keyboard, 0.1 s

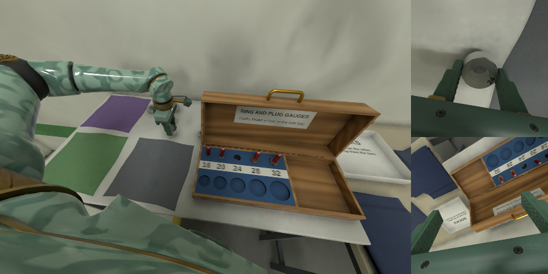R 268 -21 49, 4 99 12, -92 -1 39, 110. L -148 439 395, -1 100 0, -15 0 -99, 46. Base. Head 23 52. Camera 479, 0 78 62, 100 0 0

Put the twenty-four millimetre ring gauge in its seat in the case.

L> d1 r13 s10 x10
